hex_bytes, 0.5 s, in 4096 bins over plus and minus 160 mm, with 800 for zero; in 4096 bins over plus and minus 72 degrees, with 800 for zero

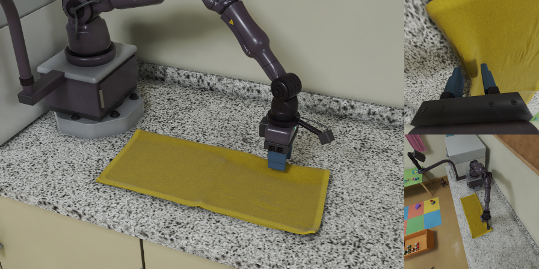R 168 702 947, 0 100 0, -38 0 -92, 37. Camera 750, -1 56 83, 100 1 0

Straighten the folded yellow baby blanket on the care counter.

7FD7FB8B58008008009B7
